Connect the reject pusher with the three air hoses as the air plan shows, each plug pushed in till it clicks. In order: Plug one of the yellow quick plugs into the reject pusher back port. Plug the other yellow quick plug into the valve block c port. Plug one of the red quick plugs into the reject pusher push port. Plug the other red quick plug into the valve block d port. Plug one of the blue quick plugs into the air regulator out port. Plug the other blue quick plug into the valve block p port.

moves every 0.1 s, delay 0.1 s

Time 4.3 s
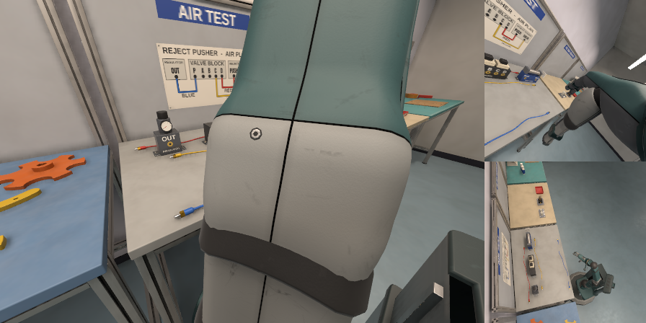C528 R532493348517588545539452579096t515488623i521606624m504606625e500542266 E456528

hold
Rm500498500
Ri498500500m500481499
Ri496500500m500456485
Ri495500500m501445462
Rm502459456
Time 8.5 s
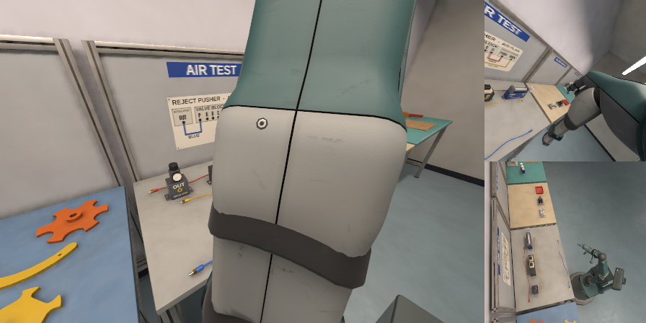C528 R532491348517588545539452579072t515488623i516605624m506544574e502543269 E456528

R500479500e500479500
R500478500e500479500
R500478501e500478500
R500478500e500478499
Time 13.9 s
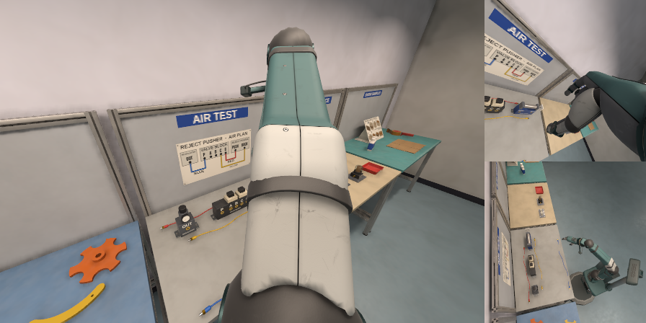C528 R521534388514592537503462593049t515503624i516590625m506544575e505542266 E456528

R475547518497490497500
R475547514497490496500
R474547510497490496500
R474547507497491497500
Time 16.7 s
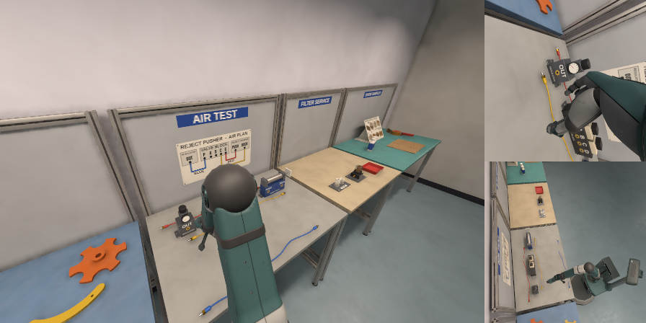C528 R456672395524592532420500560049t515503624i516590625m506544575e491550317 E456528

hold
hold
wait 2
B500500498
B498500493
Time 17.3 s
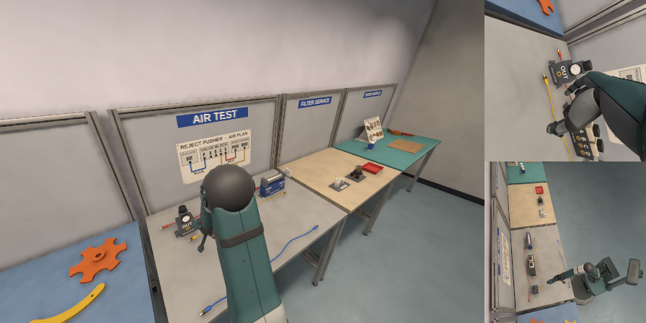C528 R456672395524592532420500560049t515503624i516590625m506544575e490551318 E456528

B496500484
B494500474
R501500500 B492500465
R501500501 B490500457
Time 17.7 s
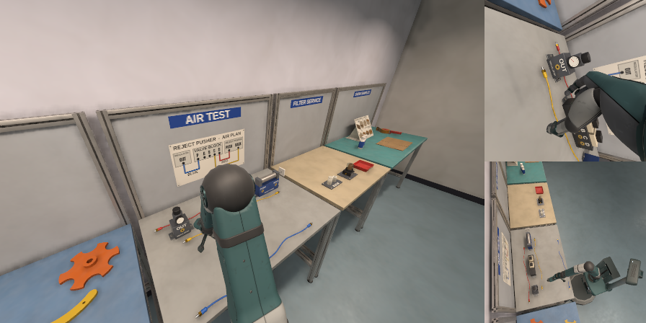C528 R456672395524592532420500560049t515503624i516590625m506544575e489551318 E456528

B489501450
B487501442
B485501436
B484501431
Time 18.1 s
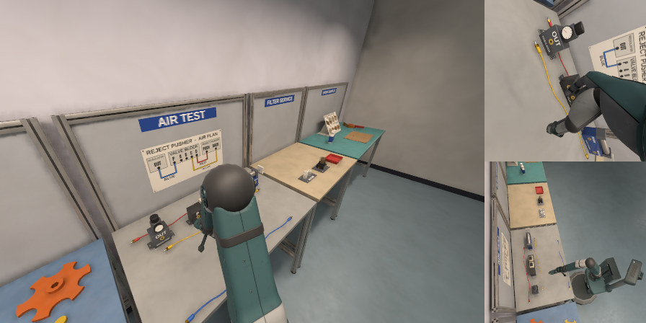C528 R456672395524592532420500560049t515503624i516590625m506544575e489551318 E456528

R501500500 B483501425
B482501421
B481502417
B481502414
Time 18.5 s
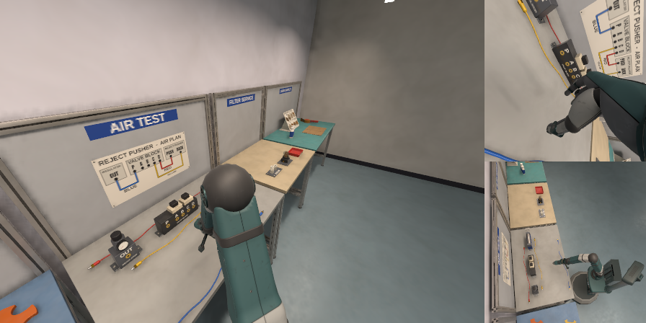C528 R456672395524592532420500560049t515503624i516590625m506544575e488551318 E456528

B480502412
B480502413
B480502413
B480502414
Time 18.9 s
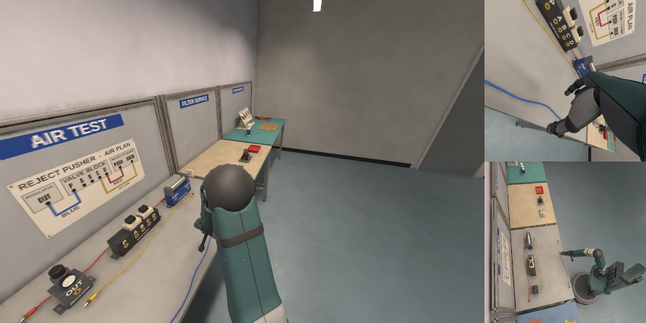C528 R456672395524592532420500560049t515503624i516590625m506544575e488551318 E456528

B480502415
B481502419
B482502423
B484501427
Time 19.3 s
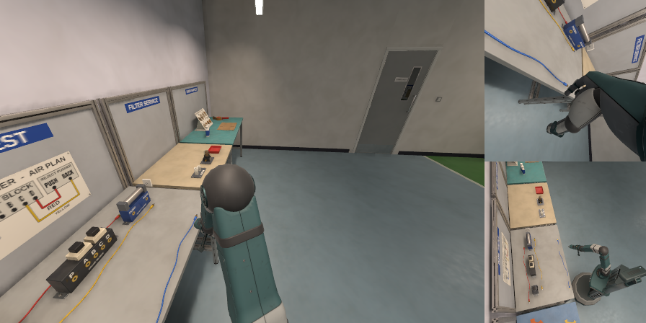C528 R456672395524592532420500560049t515503624i516590625m506544575e488551318 E456528

B485501432
B486501438
B487501444
B489501452
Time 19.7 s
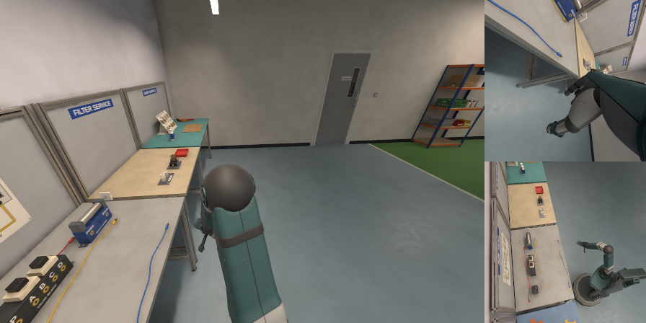C528 R456672395524592532420500560049t515503624i516590625m506544575e490551318 E456528

R500500500 B491501460
R499500500 B493501468
B495501476
B497501485
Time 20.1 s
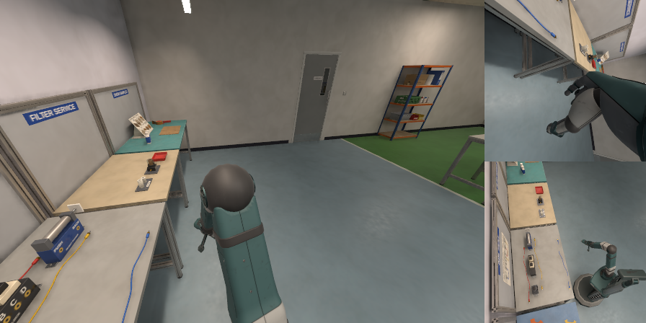C528 R456672395524592532420500560049t515503624i516590625m506544575e489551318 E456528

R499500500
B506501499
B516501500
B528501498
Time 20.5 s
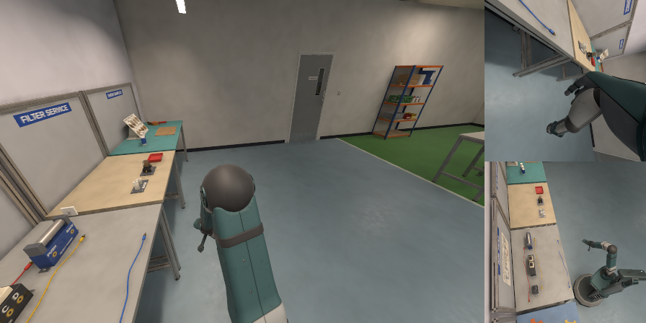C528 R455672396524592532420500560049t515503624i516590625m506544575e490551318 E456528

B538500495
B548500494
R500500500 B556500495
B563500496
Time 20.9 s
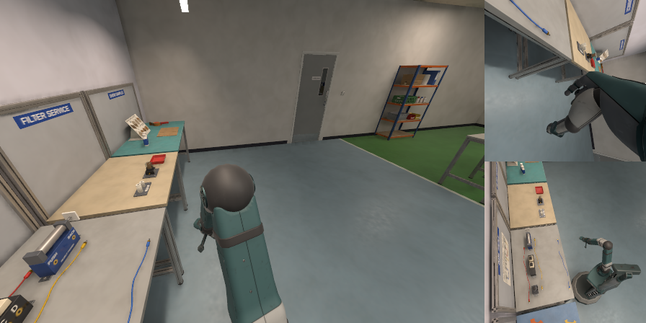C528 R455672395524592532420500560049t515503624i516590625m506544575e492551316 E456528

B567499496
B571499496
B572499497
B572499499
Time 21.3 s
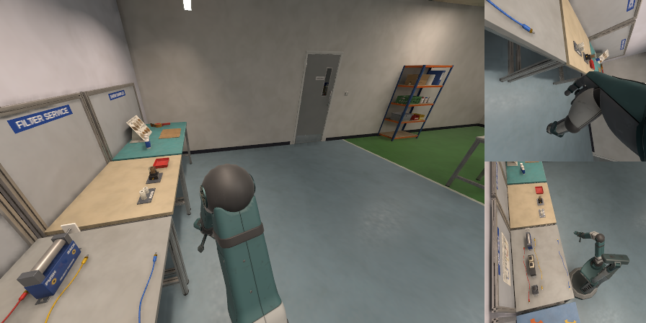C528 R456672395524592532420500560049t515503624i516590625m506544575e493551315 E456528

B569499499
B565499500
B559499501
B552500501
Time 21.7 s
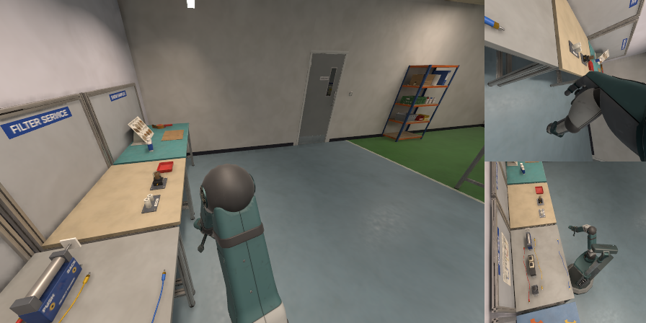C528 R456672395524592532420500560049t515503624i516590625m506544575e492551315 E456528

B543500502
B533500501
B521500500
B510500500
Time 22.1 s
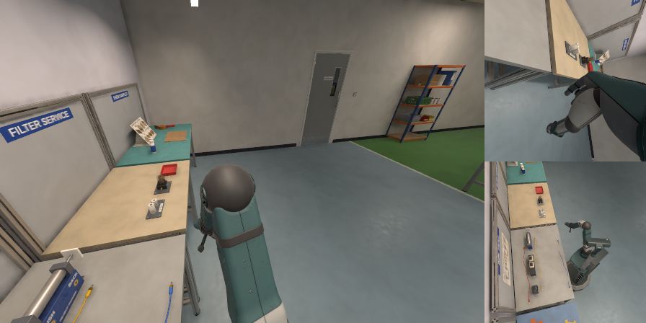C528 R456673395524592532420500560049t515503624i516590625m506544575e491551317 E456528

B504500505
B504500516
B508500529
B511500542
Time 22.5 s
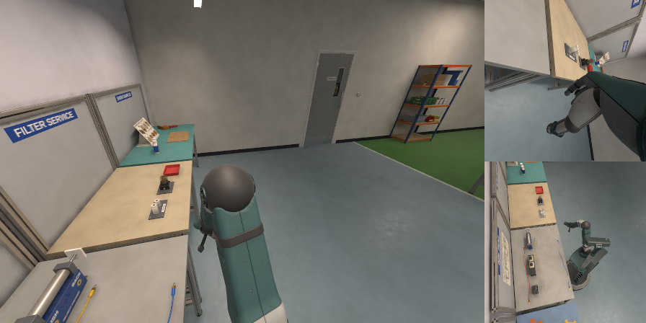C528 R455672395524592532420500560049t515503624i516590625m506544575e491551318 E456528

R499500500 B515500552
R499500499 B518501562
B520501570
B521501577
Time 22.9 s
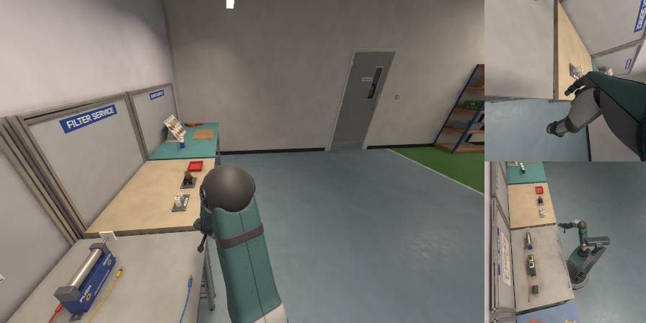C528 R455672395524592532420500560049t515503624i516590625m506544575e492551318 E456528

B523501580
R500499500500499500500 B524501583
R499500500 B524502583
B523502581
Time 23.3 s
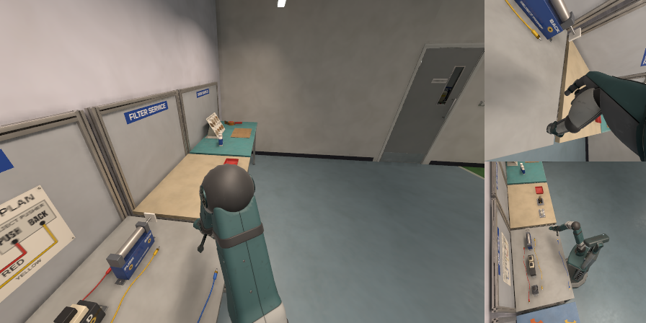C528 R455672395524592532420500559049t515503624i516590625m506544575e492551318 E456528

R500500499500500500500 B522501575
B520501567
B518501561
R500500500 B514501552
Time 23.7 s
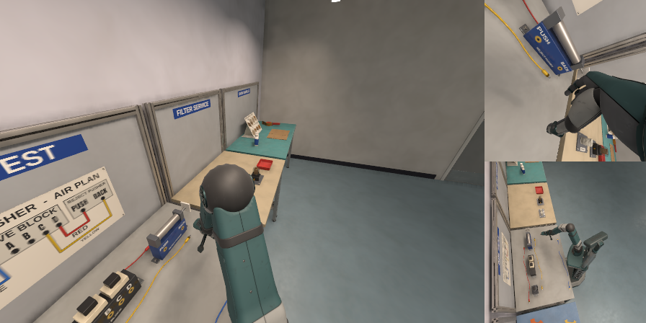C528 R455672395524592532419500559049t515503624i516590625m506544575e492551318 E456528

B511500539
R501499500 B507500526
B504500513
R501500501
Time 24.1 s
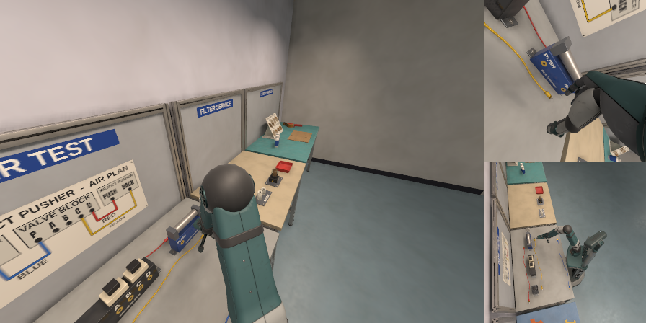C528 R455672395524592532420500559049t515503624i516590625m506544575e491551318 E456528

hold
R501500500
hold
hold
hold
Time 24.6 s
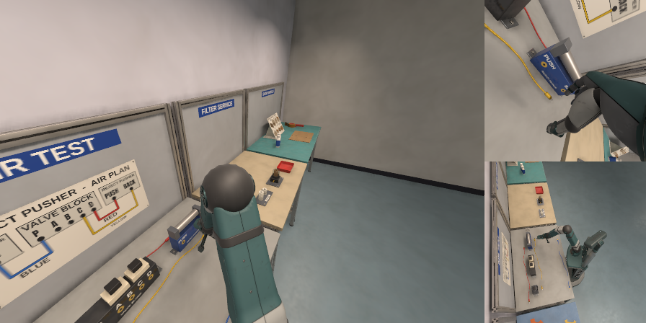C528 R456672395524592532420500559049t515503624i516590625m506544575e490551318 E456528

E512510
E537531
E572560
E604586
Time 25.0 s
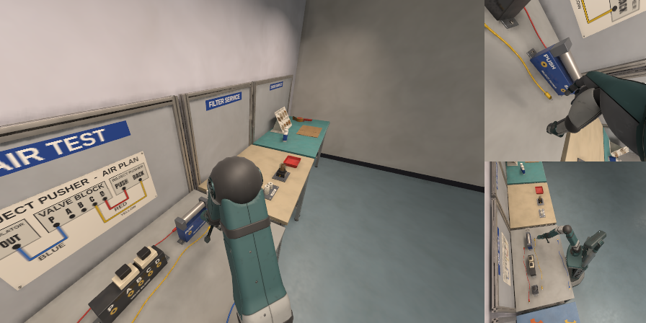C530 R462672397525592531422500563049t515503624i516590625m506544575e494550318 E459530

E624602
E626603
E609590
E577564
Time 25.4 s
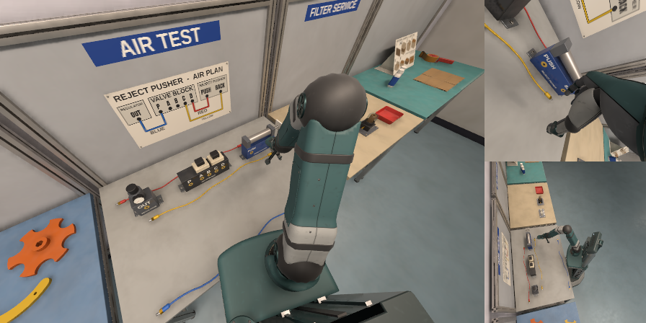C554 R549664395538592514463500593049t515503624i516590625m506544575e538542312 E488554

hold
hold
hold
hold
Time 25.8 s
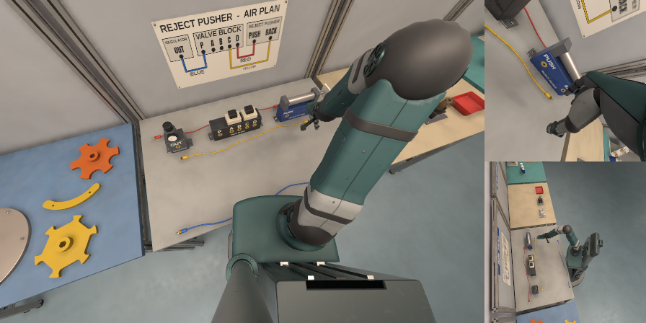C564 R581661384540592507483500598049t515503624i516590625m506544575e552540304 E500564

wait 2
R501501501500500500500
R504509507
R509518515
R513530524500501500500
